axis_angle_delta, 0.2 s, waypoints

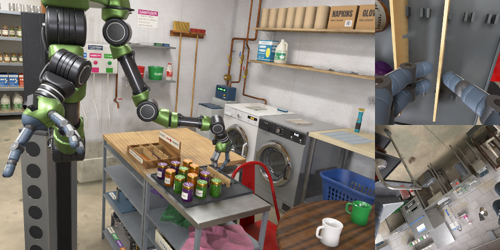R 287 -676 1304, 43 -70 -57, 88 19 43, 126, tips 0 -75 146, 12 74 147, -12 74 147. L 595 360 929, -9 -8 -99, 76 64 -12, 12, tips 0 15 145, 12 -14 147, -12 -14 147. Base. Camera 651 -1230 1549, -14 96 -25, 98 17 8

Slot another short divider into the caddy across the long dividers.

right position: 0.0 0.0 0.0; rotation: 0.89 0.46 -0.03 0.8
left position: 0.0 0.0 -2.6; rotation: 0.18 -0.25 0.95 0.6; gripper: 1.2; thumb: 0.0 -0.1 0.0; index: 0.0 -0.1 0.0; middle: 0.0 -0.1 0.0
base: 0.0 0.0 0.0
